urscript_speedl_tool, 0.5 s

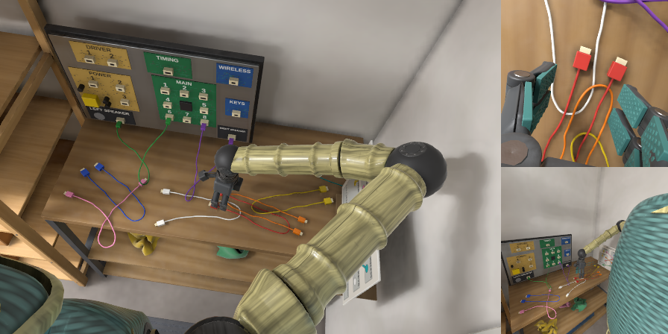R -1 1110 559, -6 100 3, 31 -1 95, 70. Camera 1954, 7 85 52, 100 -8 0

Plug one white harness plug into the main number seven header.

speedl(in_tool([0.000, -0.015, 0.060, 0.01, -0.23, 0.02]), a=5)
rq_move(182)
